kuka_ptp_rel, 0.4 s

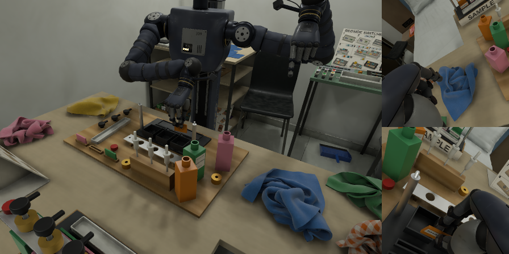R joints 62 -1 -77 96 18 -103 92, 514 114 891, 13 9 -99, 97 -20 11, 0, tips 14 37 124, 23 51 126, 6 53 125, -10 43 56, -22 42 51. L joints 14 81 28 114 85 -98 20, 413 450 1129, 0 0 -100, -100 0 0, 72, tips 15 12 123, 15 -105 124, 6 -44 74, -10 -40 67, -21 -38 60. Torso joints 649. Base. Camera 1227 435 1357, -80 -31 -52, -38 92 3

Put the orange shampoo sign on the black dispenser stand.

R: PTP_REL {A1 2.71, A2 -2.45, A3 -7.33, A4 -1.85, A5 2.66, A6 1.94, A7 7.97}
L: PTP_REL {A1 -0.02, A2 -0.17, A3 0.10, A4 0.06, A5 -0.11, A6 -0.12, A7 -0.03}
L: GRIP(72.1)
